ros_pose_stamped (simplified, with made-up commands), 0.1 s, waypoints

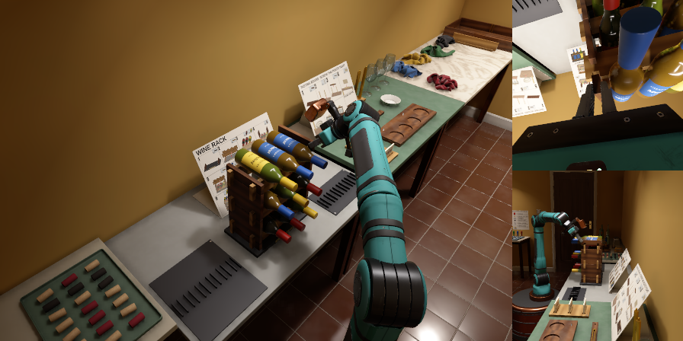R 567 -381 359, 66 6 -75, -8 100 1, 13. Base. Camera -64 462 1085, 57 -52 -64, -66 -75 1
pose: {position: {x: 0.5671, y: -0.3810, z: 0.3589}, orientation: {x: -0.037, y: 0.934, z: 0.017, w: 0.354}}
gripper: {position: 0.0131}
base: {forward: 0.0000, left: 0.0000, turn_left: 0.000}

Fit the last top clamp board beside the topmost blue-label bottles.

pose: {position: {x: 0.5669, y: -0.3809, z: 0.3335}, orientation: {x: -0.036, y: 0.935, z: 0.017, w: 0.353}}
gripper: {position: 0.0001}
base: {forward: 0.0000, left: 0.0001, turn_left: 0.000}
